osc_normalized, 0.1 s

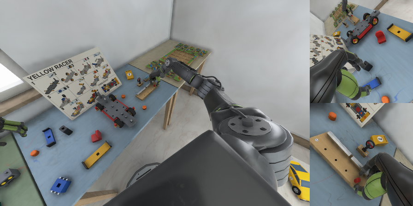R 614 -364 39, 1 0 -100, 82 58 1, 13, tips 15 27 124, 15 66 125, 6 43 74, -10 40 66, -22 39 59. L 502 356 179, 1 1 -100, -20 98 1, 45, tips 15 -17 124, 23 -77 126, 6 -77 125, -10 -40 66, -21 -39 60. Base. Camera 87 -40 583, 53 -33 -78, -53 -85 0

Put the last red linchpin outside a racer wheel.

[-0.001, -0.001, -0.004, 0.000, 0.000, 0.000, 0.73, 0.000, 0.000, 0.000, 0.000, 0.000, 0.000, 0.000, 0.000, 0.000, 0.000, 0.000, 0.000, 0.000, 0.000, 0.000, 0.000, 0.000, 0.000, 0.000, 0.000, 0.000, 0.07, 0.000, 0.000, 0.000, 0.000, 0.000, 0.000, 0.000, 0.000, 0.000, 0.000, 0.000, 0.000, 0.000, 0.000, 0.000, 0.000, 0.000, 0.000]
